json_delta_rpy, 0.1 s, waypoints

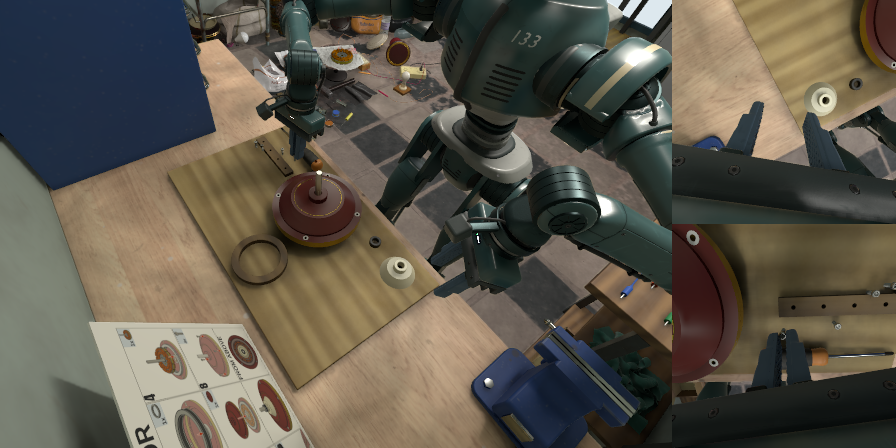R 437 -180 72, 10 3 -99, 20 -98 0, 7. L 444 269 187, 26 -21 -94, -63 -78 0, 44. Base. Camera 750 355 667, -38 -43 -82, -82 57 8

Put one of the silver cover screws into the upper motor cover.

{"right": {"position": {"x": -6.8, "y": 14.9, "z": 11.5}, "rotation": {"roll": 0.1, "pitch": 0.0, "yaw": 4.8}, "grip": 0.04}, "left": {"position": {"x": 0.1, "y": -0.5, "z": -0.6}}, "base": {"forward": 0.3, "left": -0.3, "turn_left": 0.0}}
